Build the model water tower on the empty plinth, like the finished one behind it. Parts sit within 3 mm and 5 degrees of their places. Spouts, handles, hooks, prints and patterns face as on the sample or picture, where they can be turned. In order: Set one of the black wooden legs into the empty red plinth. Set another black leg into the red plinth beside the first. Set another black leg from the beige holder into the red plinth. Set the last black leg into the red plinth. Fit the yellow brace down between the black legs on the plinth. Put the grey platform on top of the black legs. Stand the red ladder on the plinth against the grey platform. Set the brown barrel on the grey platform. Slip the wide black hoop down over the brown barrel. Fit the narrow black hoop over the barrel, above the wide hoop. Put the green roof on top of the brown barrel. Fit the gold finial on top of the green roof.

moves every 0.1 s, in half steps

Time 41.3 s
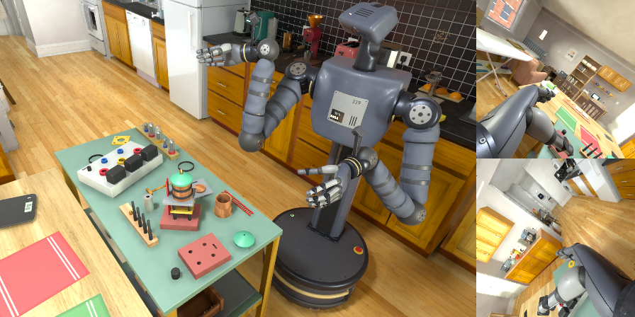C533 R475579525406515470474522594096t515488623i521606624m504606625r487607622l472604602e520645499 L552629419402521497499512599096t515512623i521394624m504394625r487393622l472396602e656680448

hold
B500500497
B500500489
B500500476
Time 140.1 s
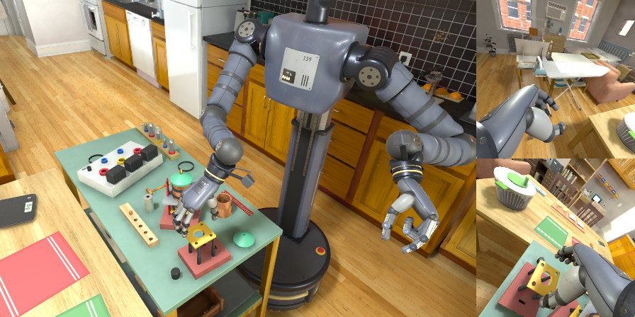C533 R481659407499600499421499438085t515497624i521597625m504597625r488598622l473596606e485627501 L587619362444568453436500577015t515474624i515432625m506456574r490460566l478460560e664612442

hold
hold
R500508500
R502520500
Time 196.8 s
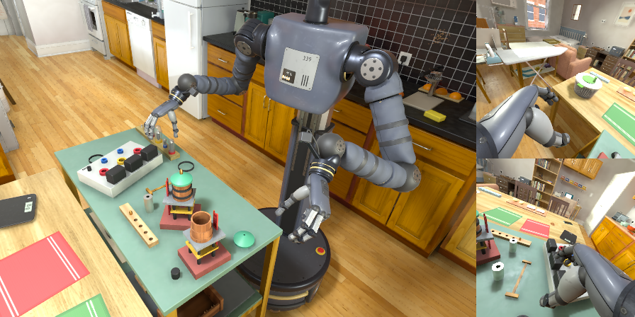C533 R439656516501595470417484447083t515498625i521596625m504595625r488596622l472597606e509635602 L538633384434572478469501595069t515495625i523411625m506411626r490460566l479461560e630636439

R557562517527452510500 L605472450500474502500e566474502
R559564520528454508500 L605470450498476502500e566472508
R561568520528454508500 L603470450498476502500e564472510
R557570517526456508500 L603470450500476504500e557472511
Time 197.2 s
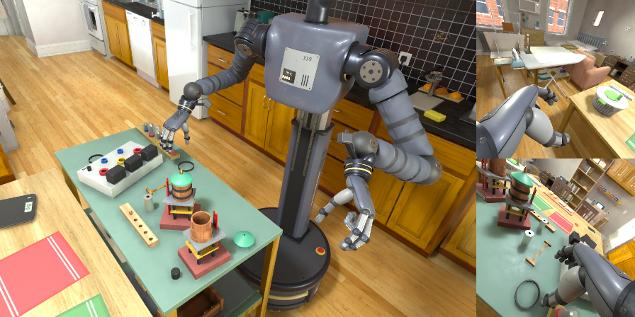C533 R451671521501599490441493419083t515498625i521596625m504595625r488596622l472597606e508625612 L561626373438570465452501588069t515495625i523411625m506411626r490460566l479461560e644630441

R545572513520468507500 L603472452500476504500e553474513
R530568508514478505500 L599472454498476502500e545476515
R516552505 L585476459498480502500e533482514
R506532502502496500500 L568480468500484502500e523486511
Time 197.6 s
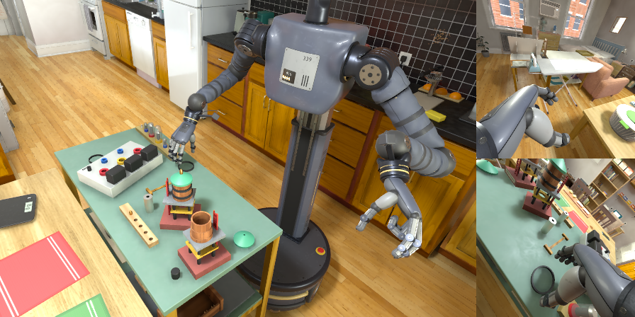C533 R457683523499600499453498412083t515498625i521596625m504595625r488596622l472597606e507623614 L581621364442568456439500579069t515495625i523411625m506411626r490460566l479461560e654625444

R502516500 L547486479500488500500
R500506500 L529492486
L512498493500496500500
hold
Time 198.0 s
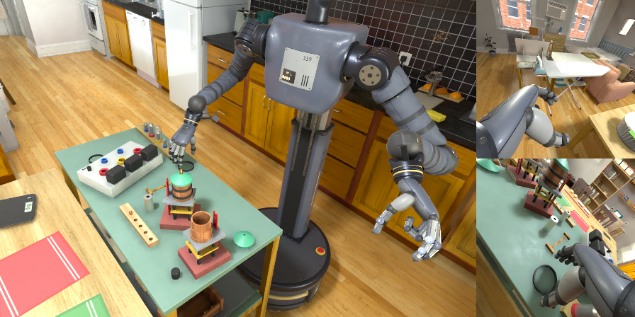C533 R457685523499600499453499412083t515498625i521596625m504595625r488596622l472597606e507624614 L587619362444568453436500576069t515495625i523411625m506411626r490460566l479461560e656624445

R498500500
hold
R500502500
R500508500
R500518500
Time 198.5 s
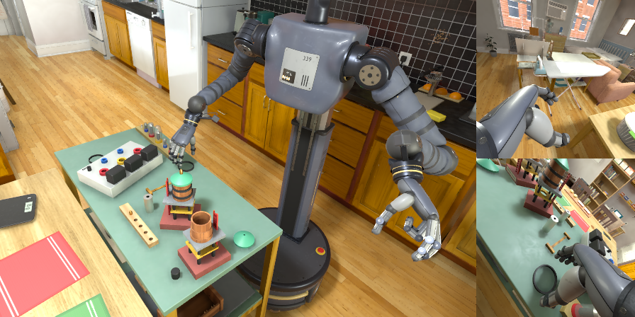C533 R457686523499600499453498412083t515498625i521596625m504595625r488596622l472597606e507624613 L587619362444568453435500576069t515495625i523411625m506411626r490460566l479461560e656624445

R498532500
R498542498
R498536498
R500524500
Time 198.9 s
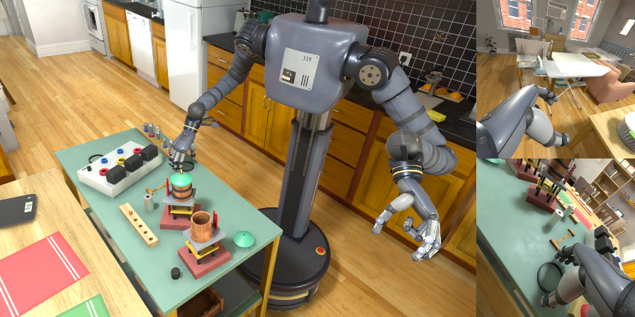C533 R457693523499600499453499412083t515498625i521596625m504595625r488596622l472597606e507626611 L587619362444568453435500576069t515495625i523411625m506411626r490460566l479461560e656624445

R500512500
R500506502
Rt500501500
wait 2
R500504502m500501500
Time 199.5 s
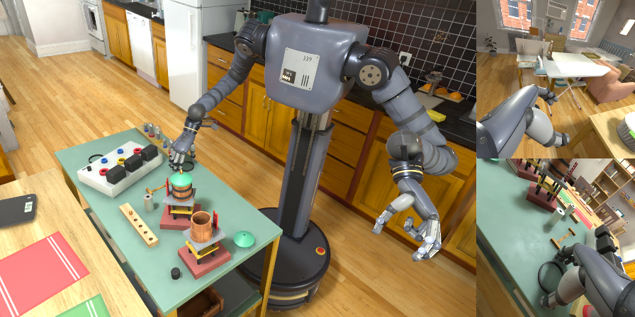C533 R456694523499600499453498412083t515497624i521596625m504595625r488596622l472597606e507626611 L587619362444568453435500576069t515495625i523411625m506411626r490460566l479461560e656624445

Rt500504500i500496500m500496500r500496500l501496501
Rt500512500i500488500m500489500r500488500l501490503
Rl500494502
Rt500507501i500499500m500499500r499496500
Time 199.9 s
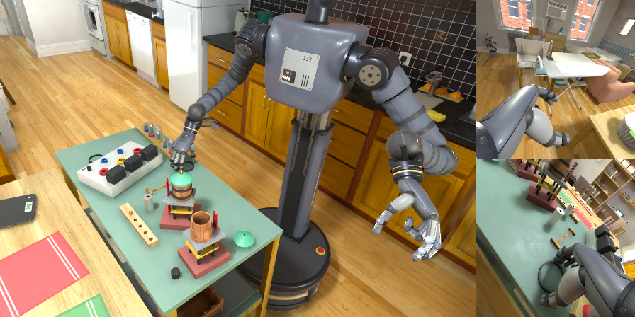C533 R457694523499600499453499412070t515501624i521586625m504587625r488586622l473585610e507626611 L587619362444568453435500576069t515495625i523411625m506411626r490460566l479461560e656624445

R500504500t500511500i500499500m500499500r499498500l499501499
Rt500511500i500498500m500499500
Rr500499500
Ri500497500m500497500r500496500l499500498
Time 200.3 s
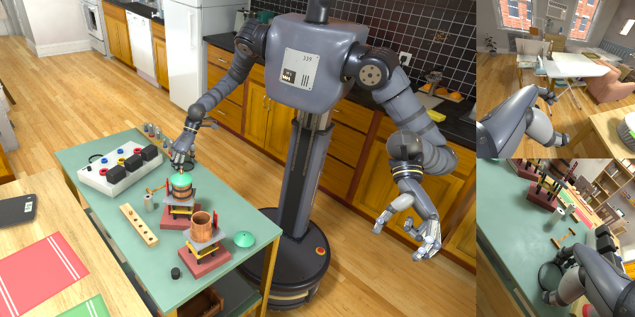C533 R457694523500600499453499412065t515506624i521586626m504587625r487585622l473583611e507626611 L587619362444568453435500576069t515495625i523411625m506411626r490460566l479461560e656624445

Rt500508500i500496500m500497500l499499498
R500502500r500496500
R500494500t500509500i500495500
R500482498
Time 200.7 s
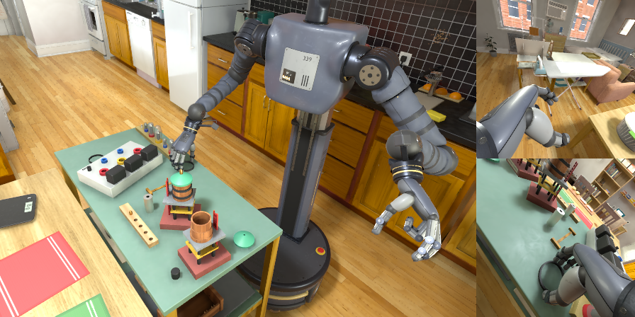C533 R457693523500600499453499412063t515507624i521585626m504585625r487581622l472582609e507626611 L587619362444568453435500576069t515495625i523411625m506411626r490460566l479461560e656624445

R505462490500496500500t501508500m500498500
R511446477500494500500
R523436455500490500500
R532430434500486500500
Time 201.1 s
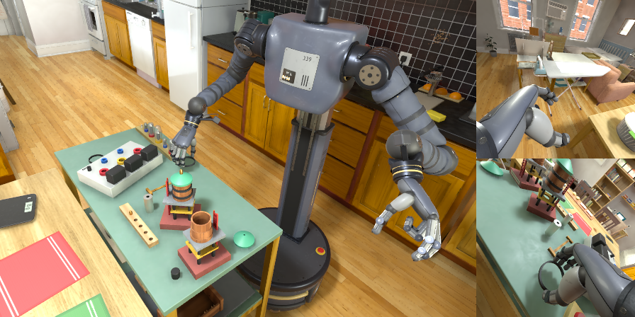C533 R459683518499600499457499410063t515508624i521585626m504585625r487580622l472582609e505626611 L587619362444568453435500576069t515495625i523411625m506411626r490460566l479461560e656624445

R539424422500484500500
R541420418500482500500
R541420416500480500500
R539422416500480500500
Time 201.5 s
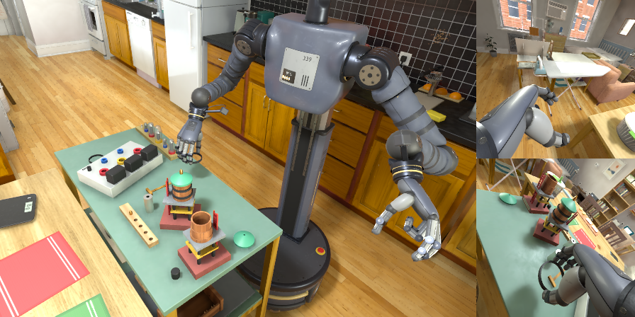C533 R468667501499600499469499405063t515508624i521585626m504585625r487580622l472582609e495632601 L587619362444568453435500576069t515495625i523411625m506411626r490460566l479461560e656624445

R539424412498482498500
R538428408498482498500e439540384
R534434402500480500500e444534366
R528440396500478500500e449524357
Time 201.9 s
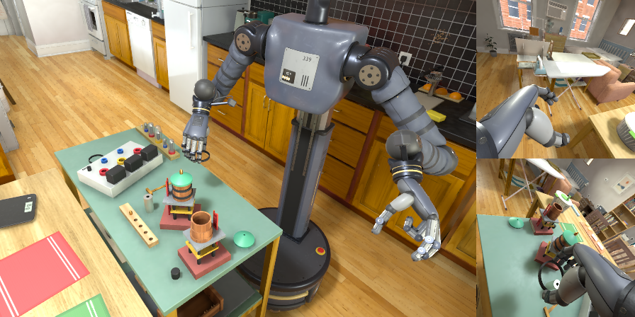C533 R476651482499600499483499401063t515508624i521585626m504585625r487580622l472582609e482640577 L587619362444568453435500576069t515495625i523411625m506411626r490460566l479461560e656624445

R523448391500478500500
R521456387498478500500 L500500500
R515466383498480500500
R511474380498480500500
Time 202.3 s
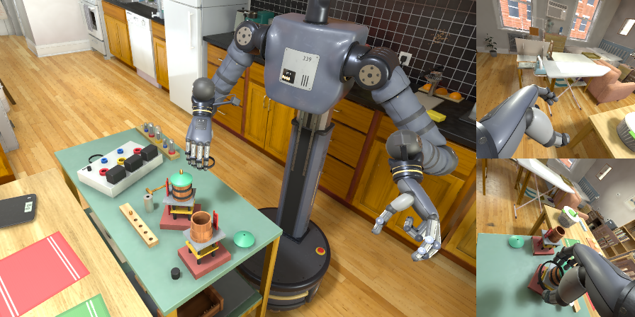C533 R481642458499600499499499400063t515508624i521585626m504585625r487580622l472582609e474641546 L587619362444568453435500576069t515495625i523411625m506411626r490460566l479461560e656624445

R505484378498478500500
R503492378498478500500
R499496378498480500500
R499500380498480500500e485448409
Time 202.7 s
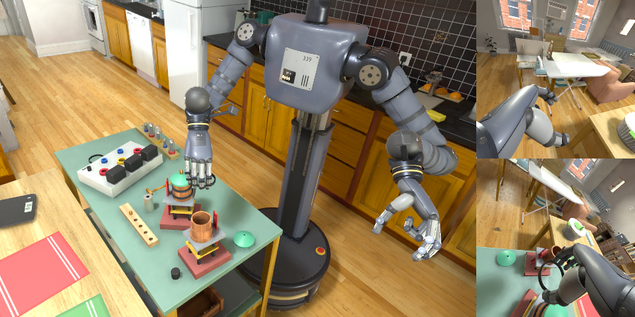C533 R483640432499600499515500401063t515508624i521585626m504585625r487580622l472582609e473634522 L587619362444568453435500576069t515495625i523411625m506411626r490460566l479461560e656624445

R499502388498482500500e467432424
R496508400498484500500e464428438
R494526426498488498500e485454457
R495540454
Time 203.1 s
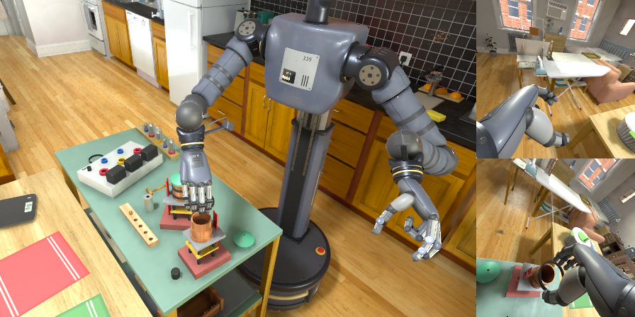C533 R483642411499600500527500404063t515508624i521585626m504585625r487580622l472582609e468620508 L587619362444568453435500576069t515495625i523411625m506411626r490460566l479461560e656624445

R497540478496498500500
R498530494
R500518500498500500500
hold
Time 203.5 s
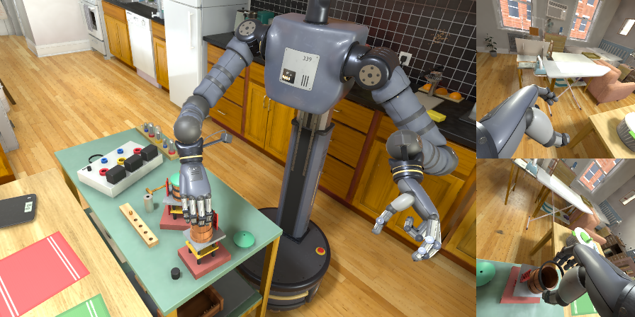C533 R483648408500600499528499404063t515508624i521585626m504585625r487580622l472582609e470621507 L587619362444568453435500576069t515495625i523411625m506411626r490460566l479461560e656624445

hold
hold
hold
R500512502498500502500
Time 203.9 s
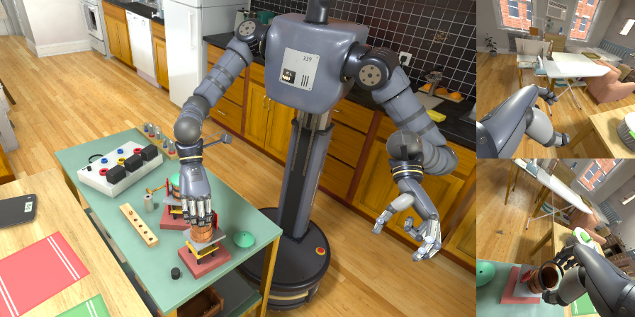C533 R483649408500600498528499404063t515508624i521585626m504585625r487580622l472582609e470622507 L587619362444568453435500576069t515495625i523411625m506411626r490460566l479461560e656624445

R502524502498500506500
R506534502497500512500
R506536500495500514500
R504532500497500510500
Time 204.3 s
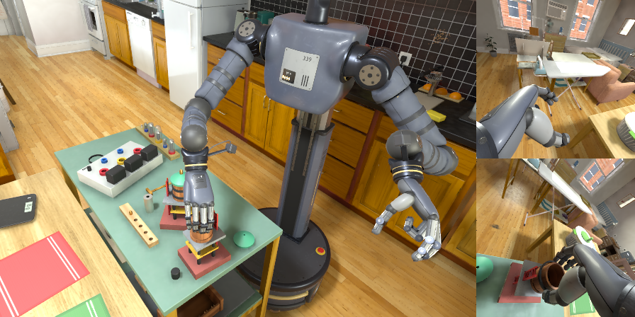C533 R483656408492600496528498404063t515508624i521585626m504585625r487580622l472582609e471625509 L587619362444568453435500576069t515495625i523411625m506411626r490460566l479461560e656624445

R500520500
R496510500500500498500
R494506500500500494500
R494506500503500490500
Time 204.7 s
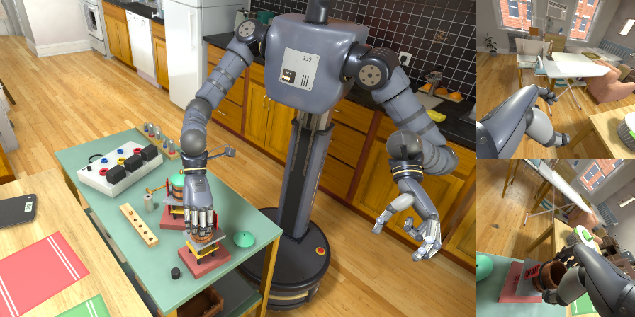C533 R483658408494600496528498404063t515508624i521585626m504585625r487580622l472582609e472625510 L587619362444568453435500576069t515495625i523411625m506411626r490460566l479461560e656624445

R496510500503500486500
R500520500
R502528500
R500524500
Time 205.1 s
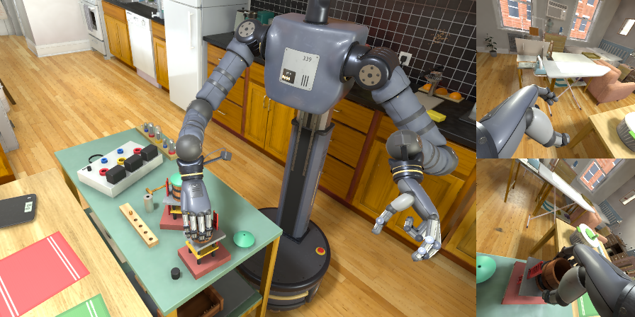C533 R483663408499600498528498404063t515508624i521585626m504585625r487580622l472582609e472626510 L587619362444568453435500576069t515495625i523411625m506411626r490460566l479461560e656624445

R500516500500500500500
R500510500
hold
hold
Rt500510500i499494500m500497500
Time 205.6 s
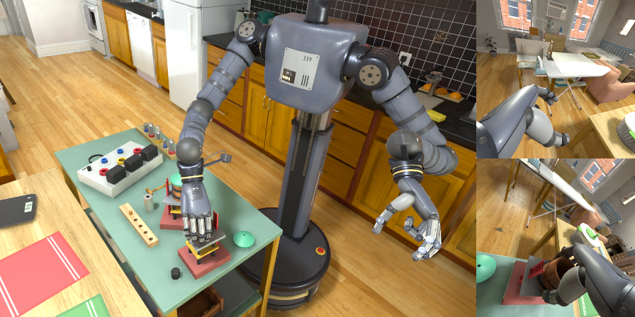C533 R483664408499600497528498404063t515508624i521585626m504585625r487580622l472582609e473626510 L587619362444568453435500576069t515495625i523411625m506411626r490460566l479461560e656624445

R500500500t500507500i499495500m500498500
Rt500502500i500498500m500499500
Rt500499500i500501500m500501500r500501500l500501500
Rt500498500i500502500m500503500r500503500l500503500
Rt500497500i500504500m500504500r500504500l500504500
Rt500496500i500504500m500505500r500505500
Rt500489500i500511500m500511500r500517500l501512497
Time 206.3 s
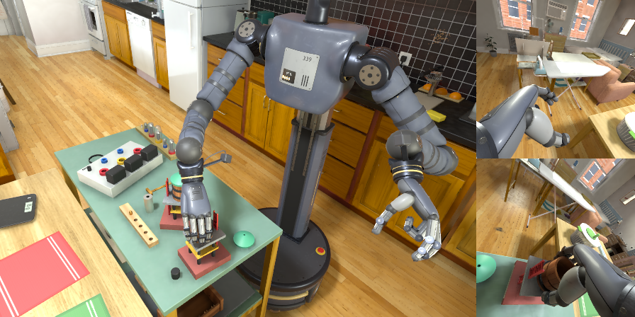C533 R483664408499600498528498404070t515504624i521589626m504589625r487584622l472586609e473626510 L587619362444568453435500576069t515495625i523411625m506411626r490460566l479461560e656624445

Rt500488500m500512500r500517500l500513496
Ri500507500l500510497
Ri500504500
Rl500502499
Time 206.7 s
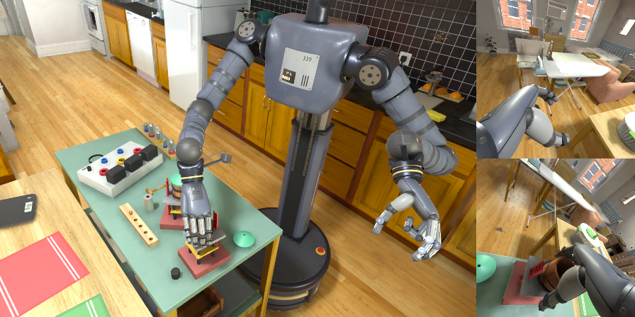C533 R483664408499600498528498404094t515492624i521600626m504601625r487601622l472599605e473626510 L587619362444568453435500576069t515495625i523411625m506411626r490460566l479461560e656624445

Rl500502499
hold
hold
R500490502
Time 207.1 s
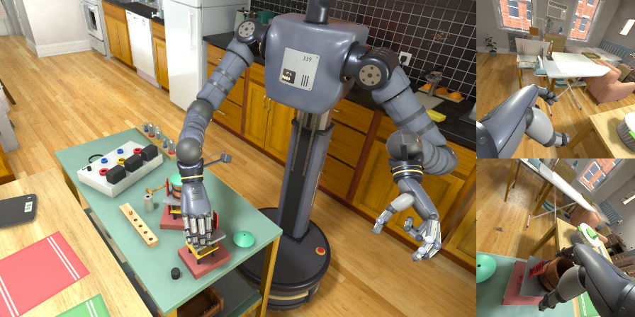C533 R483664408499600498528498404094t515492624i521601626m504601625r487601622l472601604e473626510 L587619362444568453435500576069t515495625i523411625m506411626r490460566l479461560e656624445

R500474502
R496454502
R492440502500502500500t500504500i500497500m500496500r500496500l500497502
R474444506500506500500t500505500i500496500m500495500l500496502
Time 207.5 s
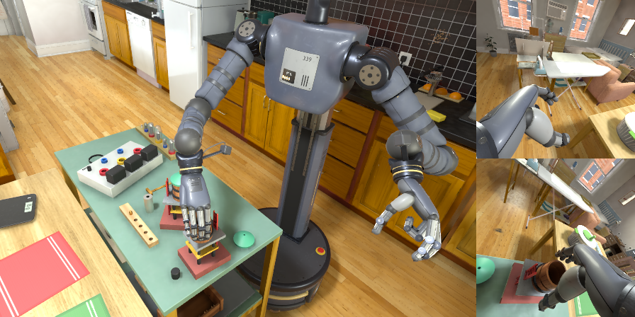C533 R482656408499600497527498404092t515493625i521600626m504600625r487600622l472600605e471624509 L587619362444568453435500576069t515495625i523411625m506411626r490460566l479461560e656624445

R451456513500512500500m500495500r500496500
R428470532500520498500t500504500i500497500m500495500r500496500l500498501
R413480551500524498500i500496500l500498501
R404488566502528500500t500501500i500501500m500499500
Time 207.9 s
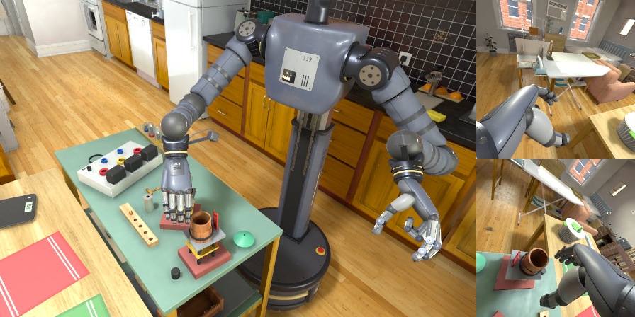C533 R465648416499600498512498401080t515499625i521594626m504594625r487594622l472596607e463623518 L587619362444568453435500576069t515495625i523411625m506411626r490460566l479461560e656624445

R401492572502530500500t500507501i500498500m500499500
R403496576500530500500t500501500
R405498578500530500500t500504500i500498500m500499500
R405500578500532500500t500509500i500496500m500497500
